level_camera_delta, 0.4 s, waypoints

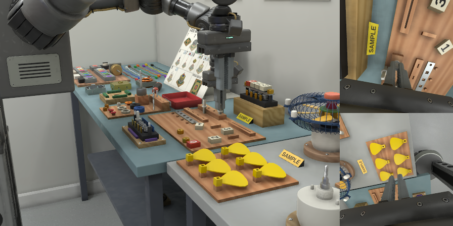R 116 201 901, 0 100 0, -93 0 -37, 8. L 158 370 1331, 0 100 0, -93 0 -37, 7. Base. Camera 1274, -1 28 96, 100 3 0

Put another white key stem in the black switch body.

R499499499499499500501 L500465500501500500493 B500500500
